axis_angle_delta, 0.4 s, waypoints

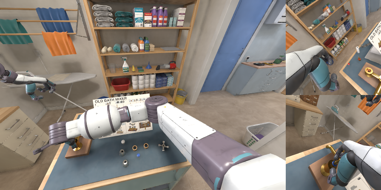R 516 357 108, 1 -1 -100, 89 46 0, 20, tips 24 30 133, 26 85 136, 9 54 85. L 722 501 341, 0 0 -100, -92 40 0, 24, tips 24 -28 133, 25 -89 135, 9 -54 92. Base. Camera 123 -17 708, 79 -15 -59, -18 -98 0

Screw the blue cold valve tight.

right position: 0.0 0.3 0.1; rotation: 0.01 0.01 1.00 41.3; gripper: 1.3; thumb: 0.0 0.6 0.0; index: -0.1 -0.5 0.0; middle: 0.0 0.0 0.8
left position: 0.0 0.1 0.0; gripper: 2.4; thumb: 0.0 0.0 0.0; index: 0.0 0.0 0.0; middle: 0.0 0.0 0.0
base: 0.0 0.0 0.0
